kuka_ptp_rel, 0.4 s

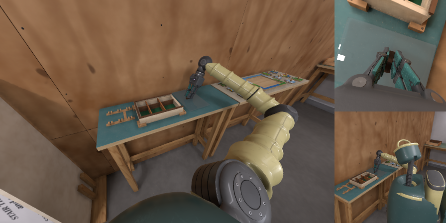R joints 116 103 82 103 110 99 -64, 485 -702 34, 14 37 -92, 94 -35 0, 16. Torso joints 457. Camera 110 -80 458, 54 -56 -63, -72 -69 -1

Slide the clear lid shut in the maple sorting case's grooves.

PTP_REL {A1 1.58, A2 -1.28, A3 2.15, A4 -0.69, A5 0.86, A6 3.23, A7 1.84}
GRIP(0.0)
